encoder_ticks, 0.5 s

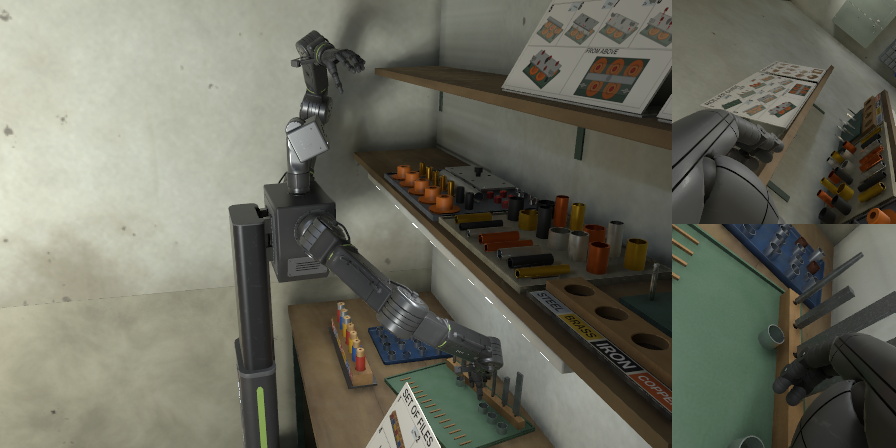R joints 51 65 -84 76 127 -43 -95, 465 -359 874, 9 -2 -100, 26 97 1, 45, tips 13 10 104, 20 68 105, 5 68 105, -8 34 55, -18 33 50. L joints 157 21 -63 81 124 -65 25, 180 -85 1701, 30 -53 -80, -18 79 -59, 81, tips 13 10 103, 18 -89 104, 3 -90 105, -11 -90 102, -24 -88 86. Torso joints 850. Base. Camera -227 -1563 1816, 23 92 -32, 97 -25 -2
2626,2792,1087,2915,3496,1555,966,45,13,10,104,20,68,105,5,68,105,-8,34,55,-18,33,50,3830,2289,1337,2966,3463,1311,2329,81,13,10,103,18,-89,104,3,-90,105,-11,-90,102,-24,-88,86,850,0,0,2048

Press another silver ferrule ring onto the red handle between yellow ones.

2613,2776,1098,2874,3506,1567,955,45,14,10,104,20,67,106,5,68,105,-8,34,55,-17,33,50,3830,2289,1337,2967,3463,1311,2329,81,13,10,103,18,-89,104,3,-90,105,-11,-90,102,-24,-88,86,850,0,0,2048
